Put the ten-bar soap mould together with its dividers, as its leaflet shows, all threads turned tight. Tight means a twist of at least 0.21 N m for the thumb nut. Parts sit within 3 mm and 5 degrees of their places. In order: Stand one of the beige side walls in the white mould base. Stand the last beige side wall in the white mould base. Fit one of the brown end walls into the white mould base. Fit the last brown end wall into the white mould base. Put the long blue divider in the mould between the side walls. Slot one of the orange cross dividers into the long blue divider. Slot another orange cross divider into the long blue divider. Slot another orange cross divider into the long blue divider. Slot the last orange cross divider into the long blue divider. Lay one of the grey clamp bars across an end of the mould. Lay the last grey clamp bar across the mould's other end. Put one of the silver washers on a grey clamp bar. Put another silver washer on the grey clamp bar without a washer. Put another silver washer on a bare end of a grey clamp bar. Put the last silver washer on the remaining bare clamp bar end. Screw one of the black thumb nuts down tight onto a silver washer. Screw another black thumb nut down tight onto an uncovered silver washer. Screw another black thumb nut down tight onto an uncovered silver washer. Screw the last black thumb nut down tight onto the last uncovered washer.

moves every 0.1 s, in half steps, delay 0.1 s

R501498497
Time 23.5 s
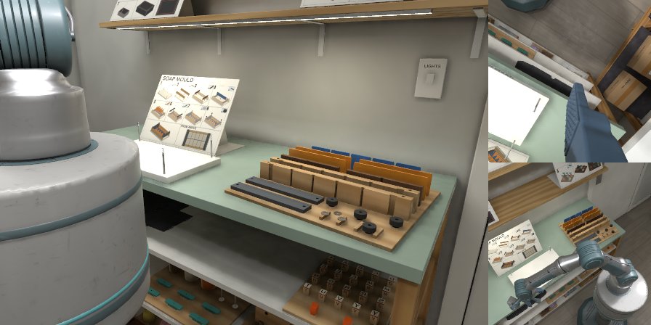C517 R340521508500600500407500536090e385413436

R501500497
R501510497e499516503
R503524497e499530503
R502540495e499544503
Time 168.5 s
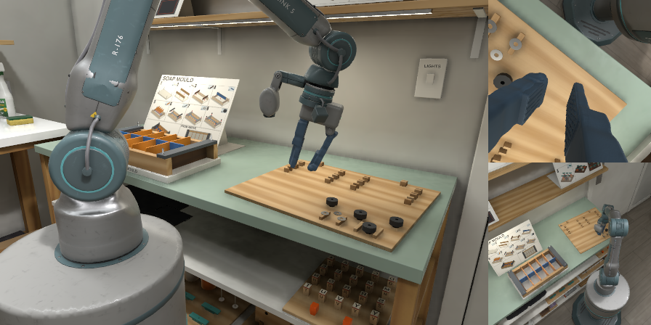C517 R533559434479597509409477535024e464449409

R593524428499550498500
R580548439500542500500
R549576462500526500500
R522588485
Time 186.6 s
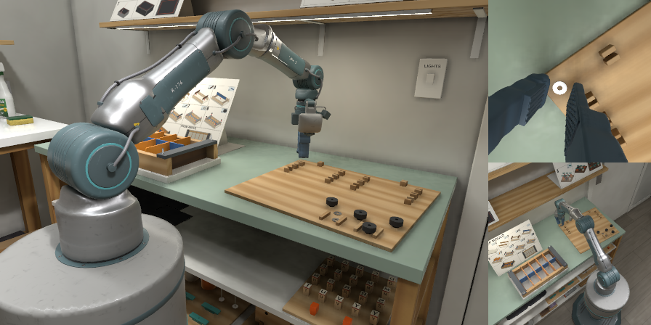C517 R550580525499600495497495400024e488488462

R492496498
hold
hold
hold
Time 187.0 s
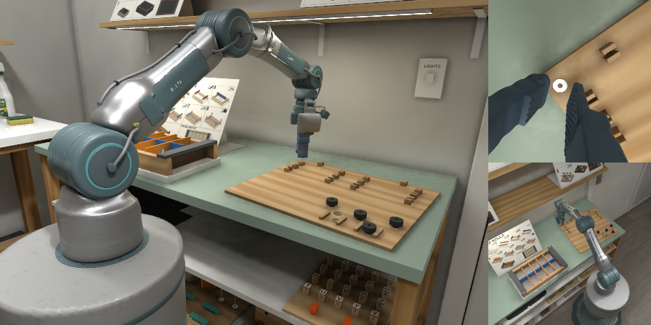C517 R549580525500600495496495400024e488487461

R496512498500502500500
R496524498500504500500
R496526500
R496514504
R496504508
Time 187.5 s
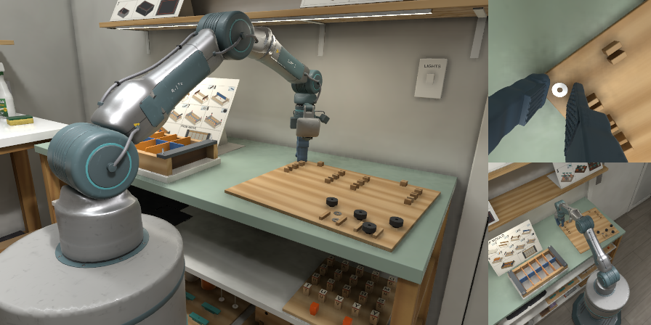C517 R549585525499600495495495400024e489489463

R497498512
R499498516
R499498516
hold
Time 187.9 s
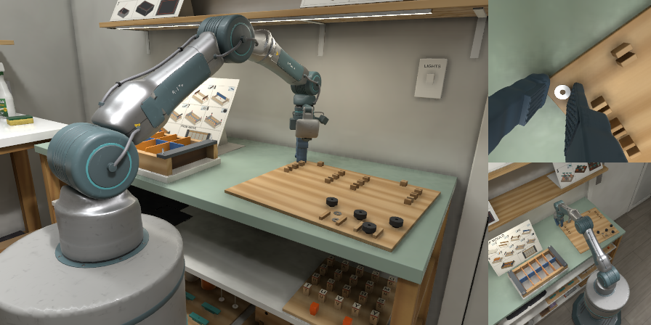C517 R549585528499600495495495400024e489491464

hold
hold
R498498502500502500500
R498498504500504500500
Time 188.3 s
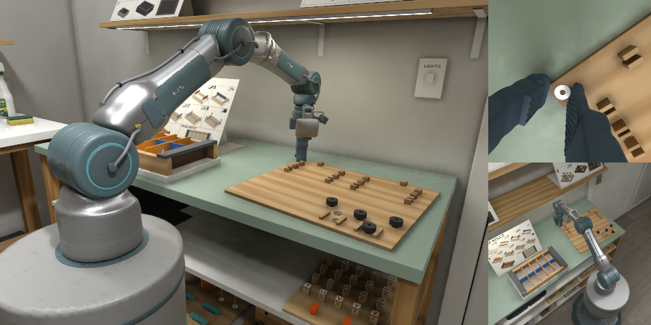C517 R549585529499600495494495400024e489492465

R496498508
R497498510
R497498512
R499498510
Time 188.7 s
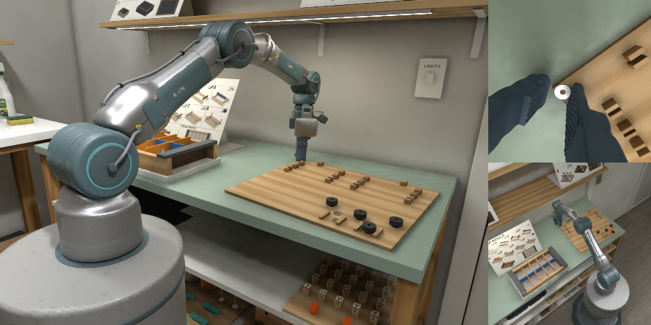C517 R549585532499600495493495400024e489494466

R498498506
R498498506
hold
hold
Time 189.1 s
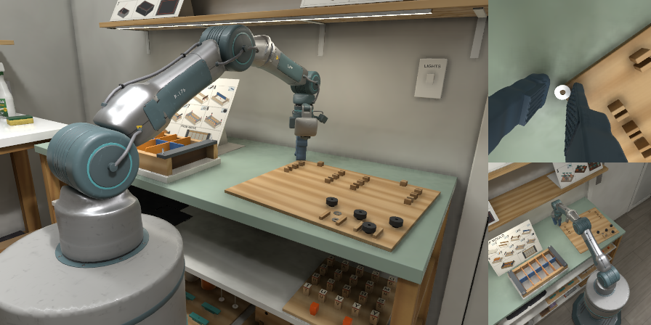C517 R549585533499600495493495400024e489495467

hold
R498484496
R498472494500504500500
R498470496500524500500
R498482498498546500500
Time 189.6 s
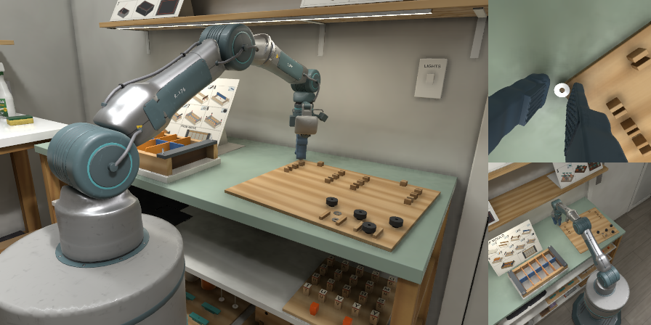C517 R549583533499600495492495400024e489494466

R498490502498558500500
R498494500498560500500
R496496501498560501500
R497496499498560501500
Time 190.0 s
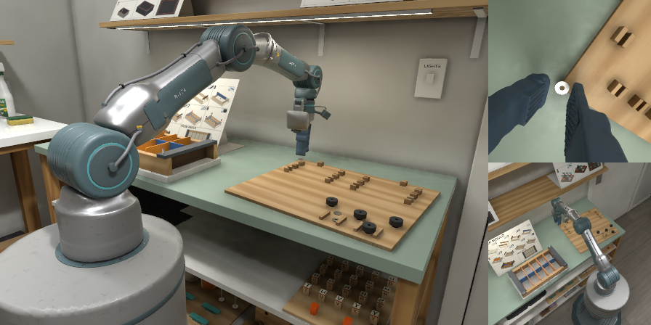C517 R550580533496600495452494412024e490496467

R497496502498560501500
R498496501498560501500
R496498501499560501500
R497498500499560502500
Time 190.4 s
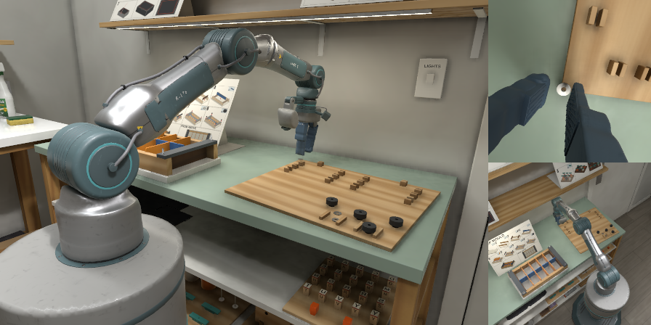C517 R549580534493600495420492440024e491498467

R496496502499562502500
R496498503498568504500
R497498503499584504500
R499498504499598504500
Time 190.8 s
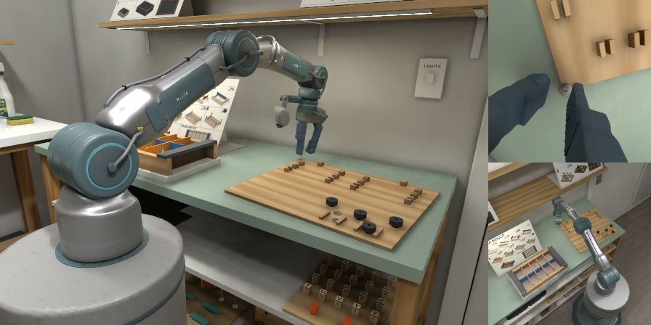C517 R549580534490599498403490476024e492498467

R497496506502608504500
R499498506502610504500
R499498504503612503500
R501498506504612503500
